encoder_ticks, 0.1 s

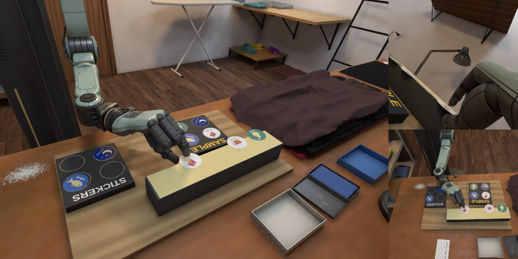R joints 70 -2 89 91 -40 -96, 433 -448 85, 66 -42 -63, 57 -27 78, 9, tips 19 36 148, 21 76 150, 8 53 90, -14 48 80. Torso joints 635. Base. Camera 430 -871 457, 7 81 -58, 100 -5 6
2844,2020,3064,3080,1590,953,9,19,36,148,21,76,150,8,53,90,-14,48,80,635,0,0,2048

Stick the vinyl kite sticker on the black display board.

2841,2023,3061,3078,1594,954,3,19,40,148,21,71,150,8,53,89,-14,48,80,635,0,0,2048
